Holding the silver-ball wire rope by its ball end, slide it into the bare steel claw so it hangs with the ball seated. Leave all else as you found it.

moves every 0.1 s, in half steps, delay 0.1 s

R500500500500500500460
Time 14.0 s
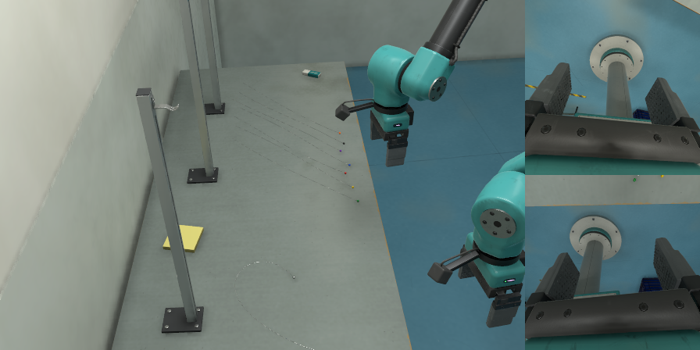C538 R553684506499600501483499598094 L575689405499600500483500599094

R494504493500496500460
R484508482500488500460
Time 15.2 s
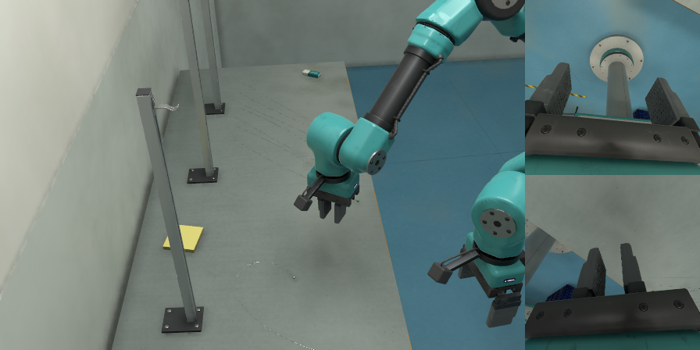C538 R516705471500600501408500539023 L575689405499600500483500599094

R432558435499426502500
R437562439499424502500
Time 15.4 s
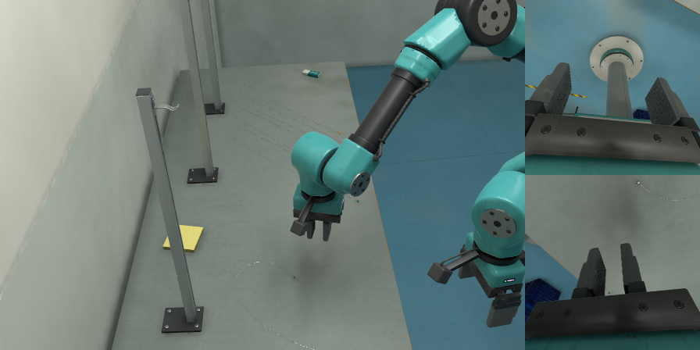C538 R509711463500600501401500511023 L575689405499600500483500599094

R448564448497428501500
R461564460498434499500
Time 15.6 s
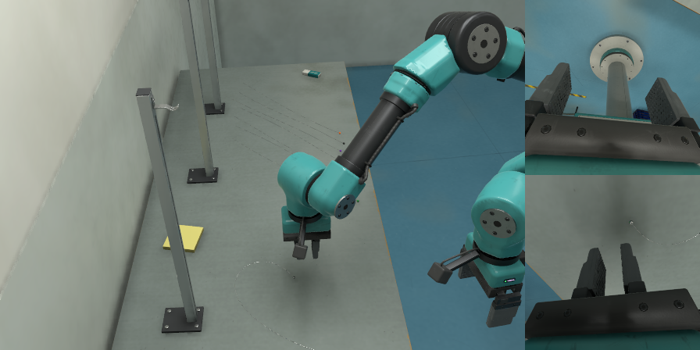C538 R503718457500600500401500484023 L575689405499600500483500599094

R473552476499452502500
R487534490499472502500
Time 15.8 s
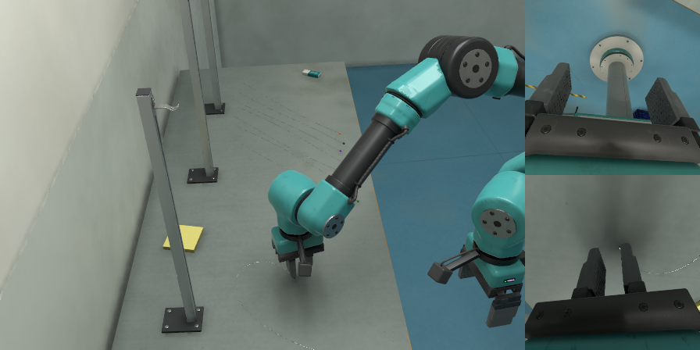C538 R500724454500600500407500464023 L575689405499600500483500599094

R496518498500486500500
R498510499
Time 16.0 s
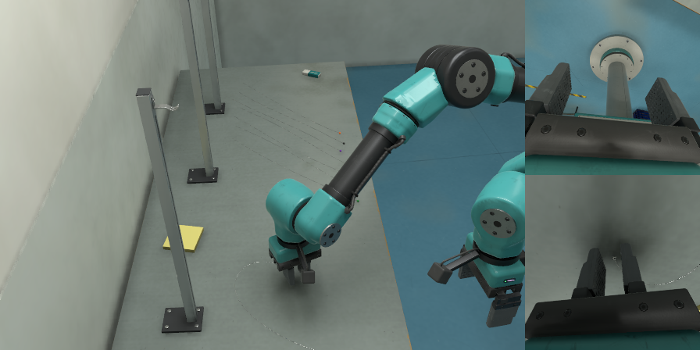C538 R499726454501600500409500459023 L575689405499600500483500599094

R500504500
hold
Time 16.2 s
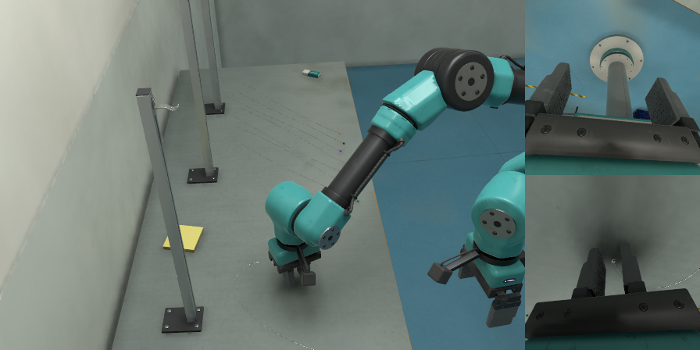C538 R499727454501600500409501458023 L575689405499600500483500599094

hold
hold
R502500501499494502500
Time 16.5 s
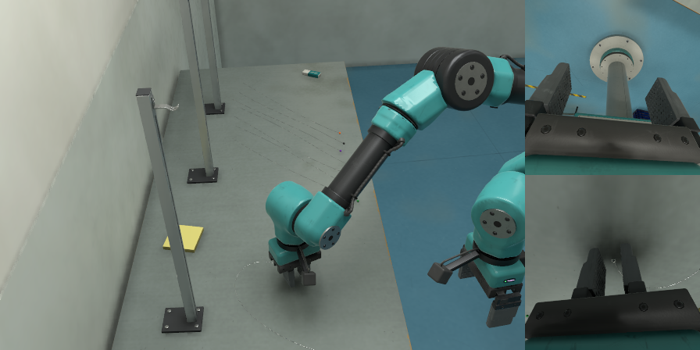C538 R499727454500600500409500459023 L575689405499600500483500599094

R504502502499488502500
R504506500502482501500
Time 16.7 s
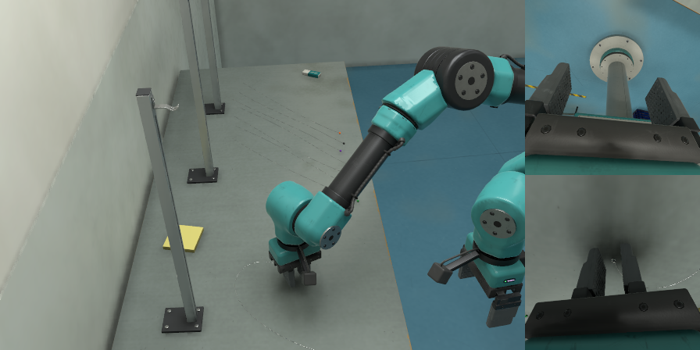C538 R500727454500600500410500456023 L575689405499600500483500599094

R504512500502478501500
R503514499500484500500
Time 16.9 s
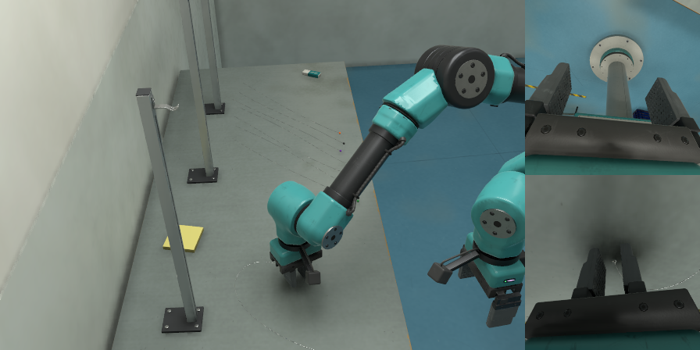C538 R500728454500600501414500449023 L575689405499600500483500599094

R500516500
R500512500
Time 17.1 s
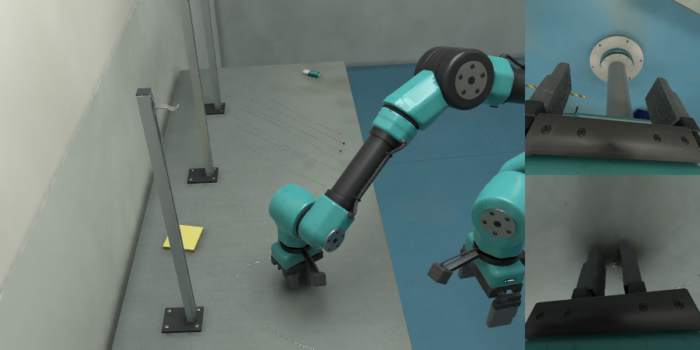C538 R500729454500600500417500445023 L575689405499600500483500599094

R499506502
R500502500
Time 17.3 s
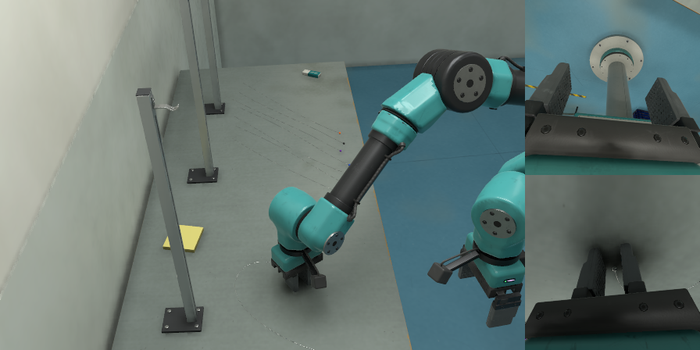C538 R500731454500600500417500445022 L575689405499600500483500599094

R500502500500500500478
hold
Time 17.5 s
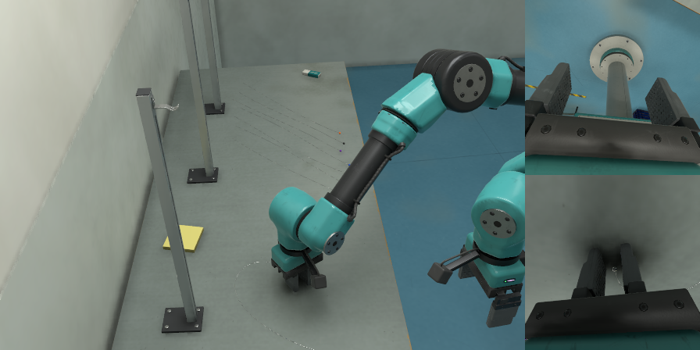C538 R500731454500600500417500445021 L575689405499600500483500599094

hold
hold
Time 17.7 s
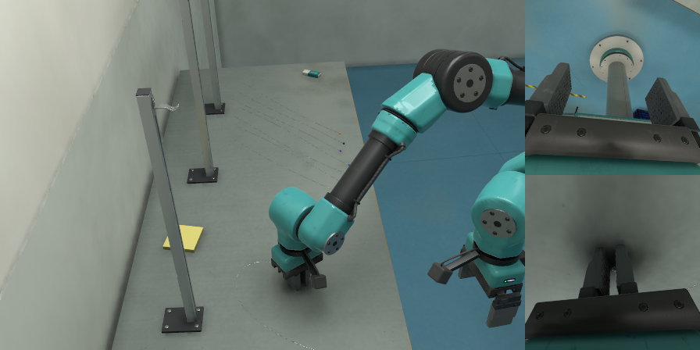C538 R500731454500600500417500445005 L575689405499600500483500599094

hold
hold
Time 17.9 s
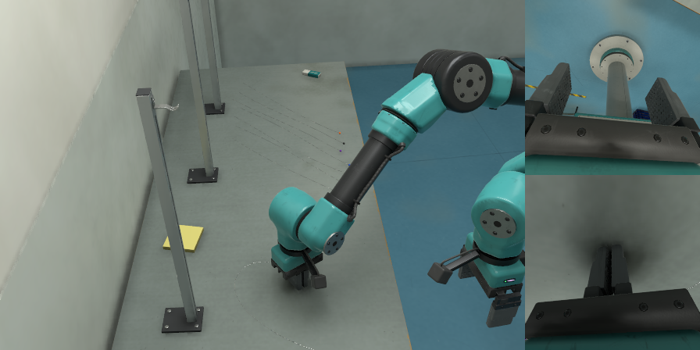C538 R500731454499600500417500445004 L575689405499600500483500599094

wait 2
R500484500500506500500
R499462497499512502500
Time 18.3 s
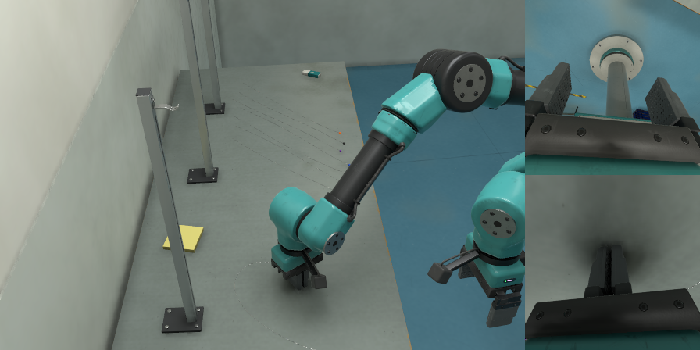C538 R500729454500600501416500447004 L575689405499600500483500599094

R494422493499524508500
R491394490499536513500
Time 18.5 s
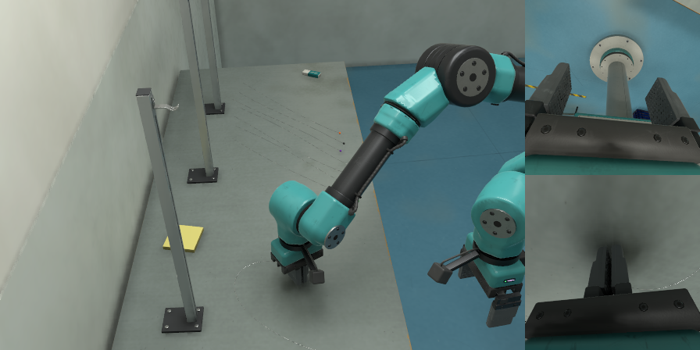C538 R500722453497600500411497454004 L575689405499600500483500599094

R486376486497542518500
R485380483494544524500
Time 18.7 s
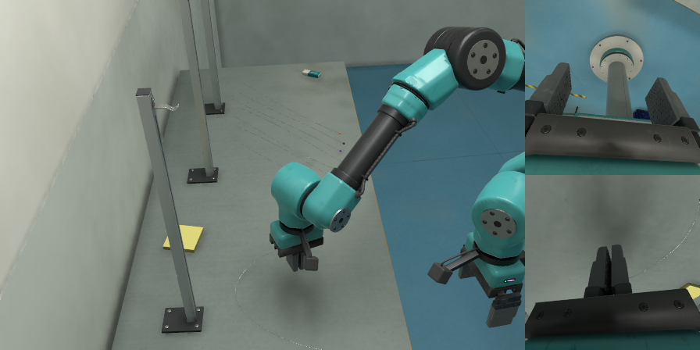C538 R498708452490599500406490469004 L575689405499600500483500599094

R482378482492546529500
R481378479491546533500
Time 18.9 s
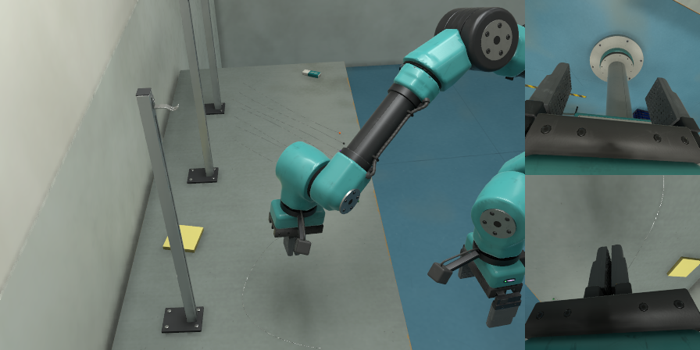C538 R496695450479598500403479486004 L575689405499600500483500599094

R478378475485548535500
R476378475482548538500
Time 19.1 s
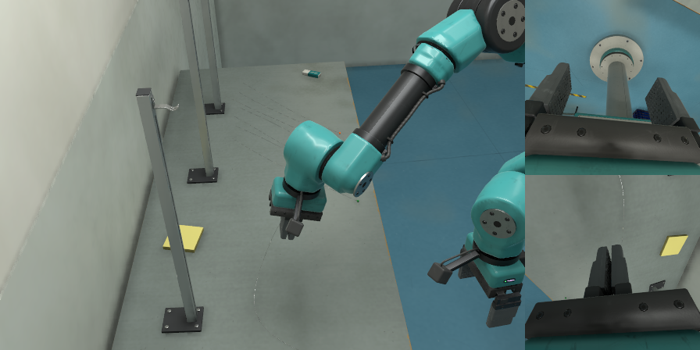C538 R494681447466594500406466504004 L575689405499600500483500599094

R475378477479548541500
R473380476474546541500
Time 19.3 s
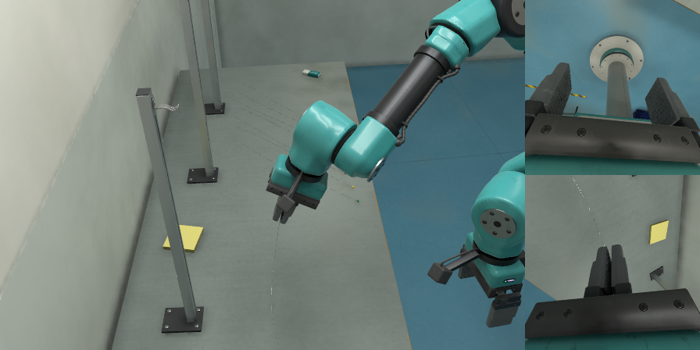C538 R492668445452588500415453524004 L575689405499600500483500599094

R471382475469544543500
R471382475466542544500
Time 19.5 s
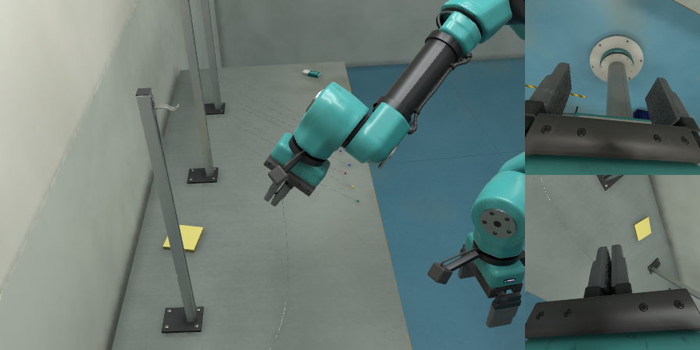C538 R489655442439579500429445543004 L575689405499600500483500599094

R471384477462540545500
R469384476457538545500
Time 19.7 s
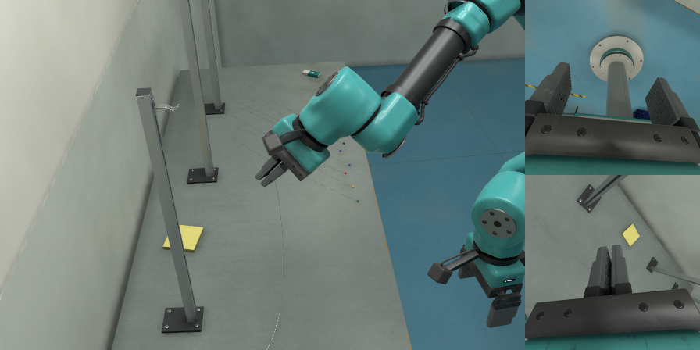C538 R486642439426567500447441561004 L575689405499600500483500599094

R464382476451536545500
R460380477448532547500
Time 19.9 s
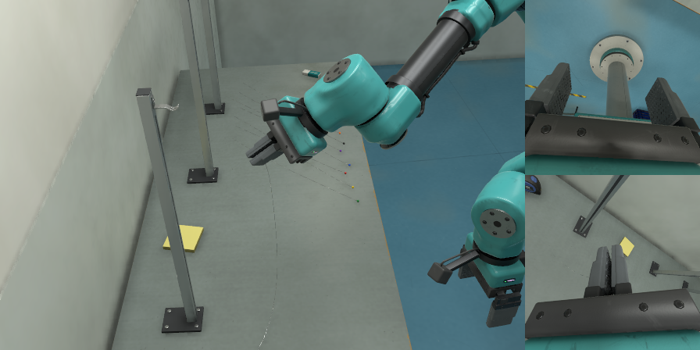C538 R482628436416554500466447577004 L575689405499600500483500599094

R452382480444528546500
R447386482440524544500
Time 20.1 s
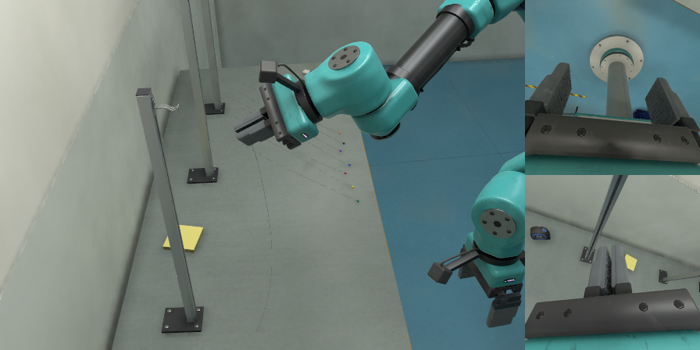C538 R477615434408539500483460590004 L575689405499600500483500599094

R443400487441520536500
R441418491447514528500
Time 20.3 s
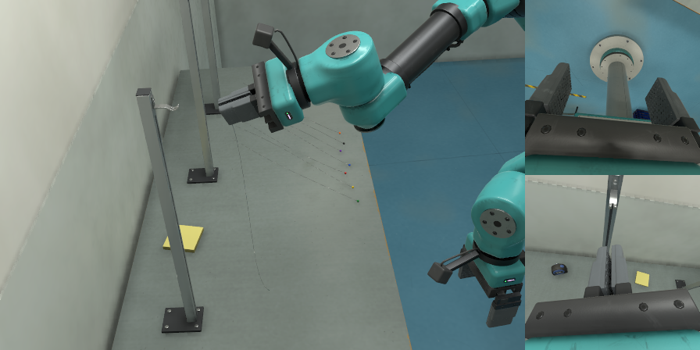C538 R471604432403525500495479598004 L575689405499600500483500599094

R450444496460510518500
R465470501476506510500
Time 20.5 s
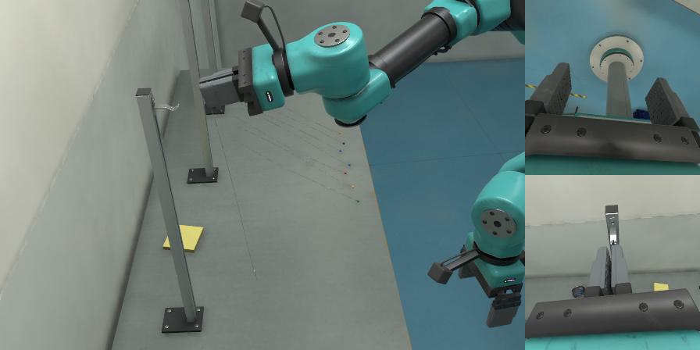C538 R466597432402519500499495600004 L575689405499600500483500599094

R480488500488502504500
hold
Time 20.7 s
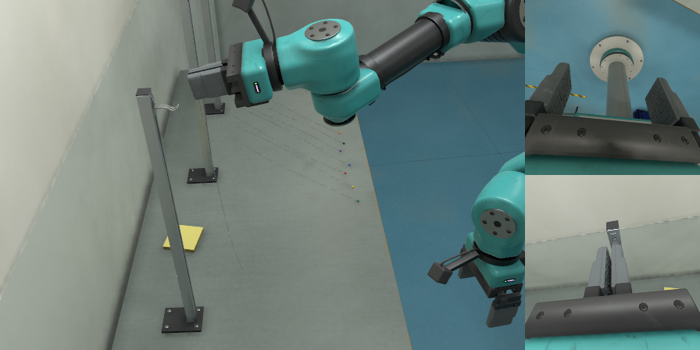C538 R464595432401517500500500600004 L575689405499600500483500599094

hold
R499502502
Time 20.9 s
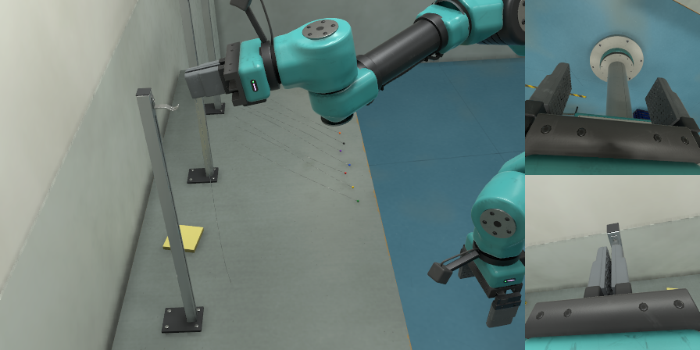C538 R464595432401517500500501600004 L575689405499600500483500599094

hold
hold
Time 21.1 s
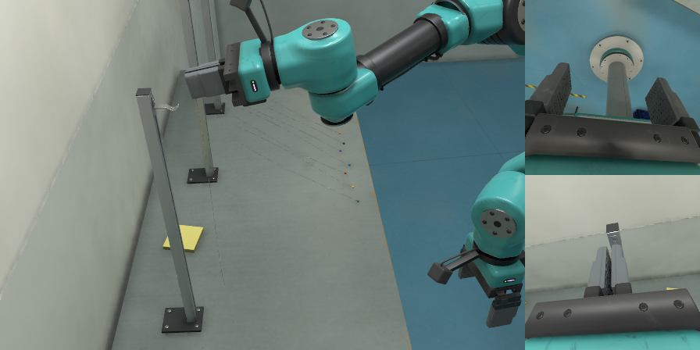C538 R463595432401517500500500600004 L575689405499600500483500599094

hold
hold
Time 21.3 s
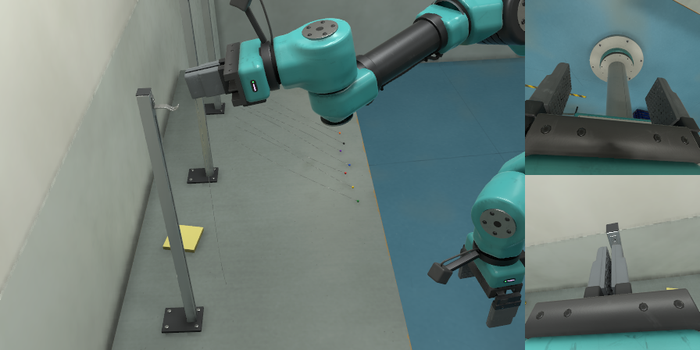C538 R463595432401517500500500600004 L575689405499600500483500599094

hold
hold
